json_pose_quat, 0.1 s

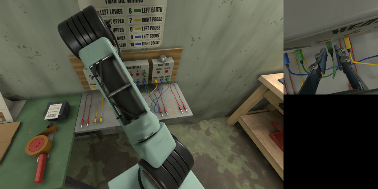R 622 -86 139, 28 -9 -96, -36 -93 -2, 23. Camera -11 95 749, 58 -34 -74, -50 -87 0
{"arm": {"position": [0.622, -0.086, 0.139], "rotation": [0.019, 0.972, -0.182, 0.149], "gripper": 0.023}}

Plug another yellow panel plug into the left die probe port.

{"arm": {"position": [0.616, -0.085, 0.152], "rotation": [0.018, 0.973, -0.178, 0.149]}}
